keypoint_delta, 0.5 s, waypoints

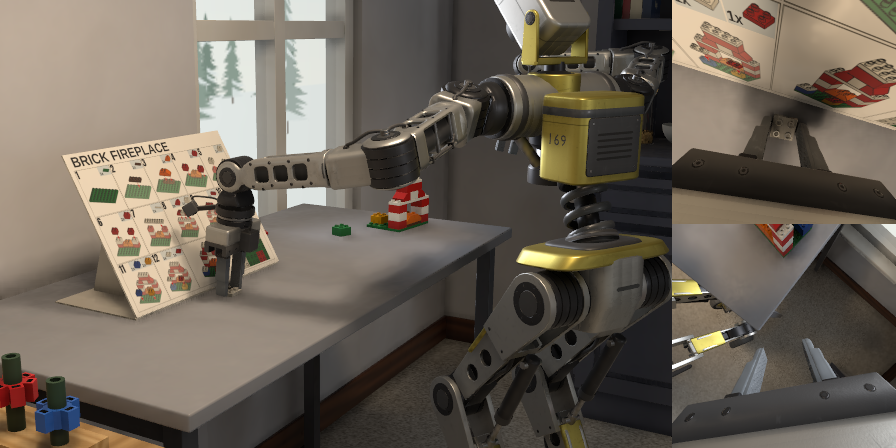R 423 296 2171, -22 97 -9, -37 0 93, 50. L -195 463 1542, -11 99 5, 44 0 90, 36. Base. Camera 479, 0 22 98, 100 0 0

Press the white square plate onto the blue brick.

R501500500498500500498499500 L501481503486500466518500530 B500500500
